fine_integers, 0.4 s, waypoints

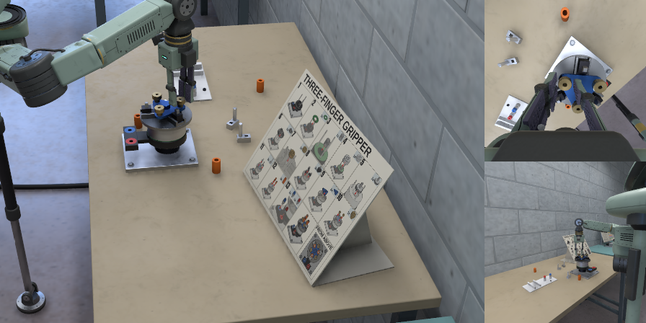R 669 -51 160, 0 0 -100, -65 -76 0, 29. Base. Camera 923 -1683 1139, -5 81 -58, 100 8 3
66864,-5150,15957,29450,-10915,10,2933,0,0,0

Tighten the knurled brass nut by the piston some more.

66919,-5215,15835,31271,-2931,17,1537,-23,3,2
